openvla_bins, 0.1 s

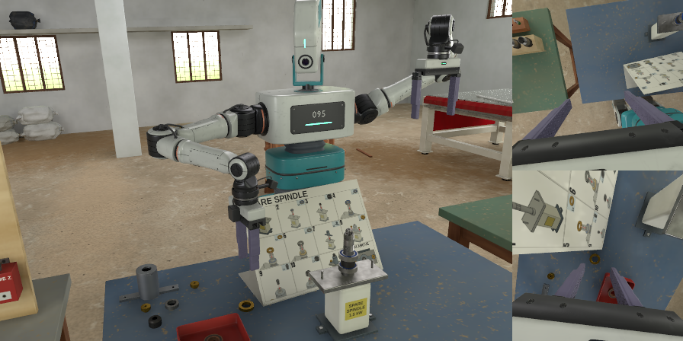R -20 237 1076, 4 96 29, 44 24 -86, 61. L 557 -181 1265, 4 96 29, -94 13 -31, 128. Base. Camera 689, -4 -96 -29

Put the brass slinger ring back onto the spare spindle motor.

126 145 134 128 123 127 121 128 128 128 128 128 128 255 128 128 128
